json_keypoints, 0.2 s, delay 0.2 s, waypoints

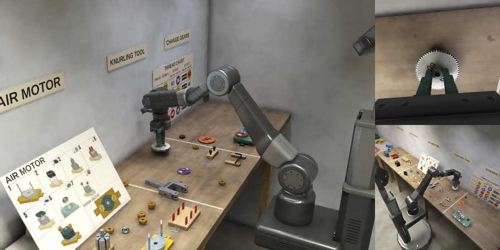R 706 -119 53, 0 0 -100, 4 -100 0, 21. Base. Camera -173 1366 836, 42 -83 -37, -89 -45 1
{"arm": {"points": [706.6, -119.2, 173.2, 705.3, -98.7, 53.1, 706.9, -140.1, 53.2]}, "base": [0.0, 0.0, 0.000]}

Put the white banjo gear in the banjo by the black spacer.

{"arm": {"points": [692.4, -142.0, 219.1, 691.5, -132.6, 99.0, 692.2, -152.5, 99.1]}, "base": [0.5, -0.6, 0.000]}
